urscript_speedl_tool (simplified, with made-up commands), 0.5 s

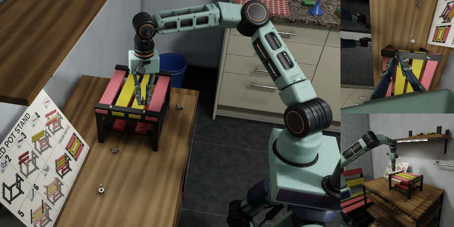R -52 818 1067, 0 100 -1, -98 0 -19, 17. Base. Camera 1064, 3 64 77, 100 -5 0

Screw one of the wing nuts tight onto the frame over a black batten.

speedl(in_tool([-0.005, -0.005, 0.011, 0.00, 0.00, 0.00]), a=5)
rq_move(240)
set_base([0.000, 0.000, 0.000])
